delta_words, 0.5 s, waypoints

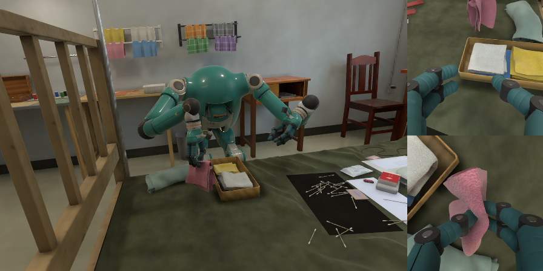R -48 415 873, 6 99 -14, -57 -9 -82, 3, tips 0 -5 144, 12 15 146, -12 16 146. L 292 365 960, -75 61 -27, -28 8 96, 42, tips 0 30 146, 12 -29 147, -12 -29 147. Base. Camera 597, -2 32 95, 100 6 0

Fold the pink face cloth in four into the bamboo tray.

R right 54 up 12 away 33 ccw 17 tipleft 2 close 2t500509496i500493498m500492497 L right 0 close 1t500500500i500500500m500500500 B500500500
